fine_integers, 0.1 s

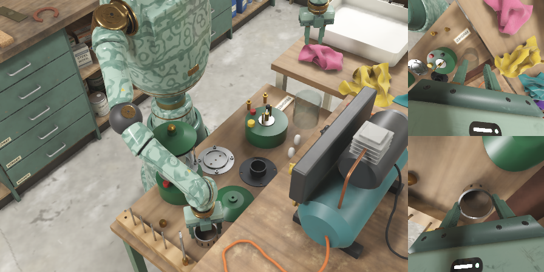R 532 -409 37, 0 1 -100, 65 76 0, 71. L 458 302 309, 1 0 -100, 76 65 1, 36. Base. Camera 1049 -919 1209, -48 50 -72, 77 64 -6
53165,-40889,3653,-10935,-29371,-100,7132,45795,30215,30857,13143,28491,66,3585,0,0,0

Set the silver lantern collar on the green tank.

52951,-39483,6711,-10941,-29380,-109,6547,45780,30245,30860,13143,28489,68,3585,10,-10,2
